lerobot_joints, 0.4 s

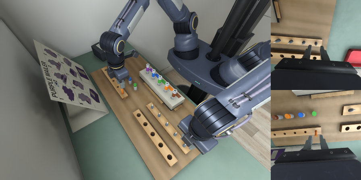R joints -13 46 0 70 -21 69 24, 574 -126 120, 0 0 -100, 6 100 0, 26. L joints -1 35 -3 89 -22 58 7, 517 247 87, 0 0 -100, 6 100 0, 30. Torso joints 466. Camera 742 253 611, -33 -50 -80, -80 59 -4
{"right_j1.pos": -12.7, "right_j2.pos": 46.3, "right_j3.pos": -0.3, "right_j4.pos": 70.2, "right_j5.pos": -20.7, "right_j6.pos": 69.2, "right_j7.pos": 24.3, "right_grip.pos": 24, "left_j1.pos": -0.9, "left_j2.pos": 35.0, "left_j3.pos": -3.2, "left_j4.pos": 88.5, "left_j5.pos": -21.8, "left_j6.pos": 57.6, "left_j7.pos": 6.5, "left_grip.pos": 27, "t1.pos": 466.1}

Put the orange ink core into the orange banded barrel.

{"right_j1.pos": -12.2, "right_j2.pos": 47.4, "right_j3.pos": -0.6, "right_j4.pos": 71.5, "right_j5.pos": -20.9, "right_j6.pos": 66.7, "right_j7.pos": 24.6, "right_grip.pos": 24, "left_j1.pos": -0.9, "left_j2.pos": 35.1, "left_j3.pos": -3.2, "left_j4.pos": 88.5, "left_j5.pos": -21.7, "left_j6.pos": 57.6, "left_j7.pos": 6.5, "left_grip.pos": 27, "t1.pos": 466.1}
